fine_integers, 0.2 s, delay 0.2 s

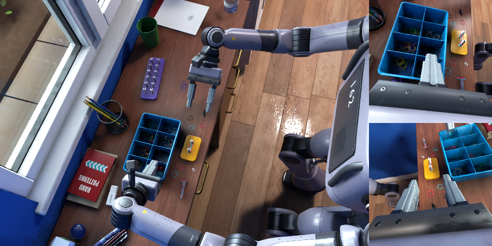R 506 -51 851, 0 83 -56, 100 0 0, 50. L 588 164 817, 2 -77 -64, -100 -2 -1, 0. Camera 349 366 1730, 19 -36 -91, -95 -29 -8
50571,-5105,85116,-16345,-16333,-8631,5005,58835,16372,81748,17215,-16929,8094,0

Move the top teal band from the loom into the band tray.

50570,-5094,85094,-16343,-16332,-8630,5005,58822,16191,79067,17218,-16929,8096,35
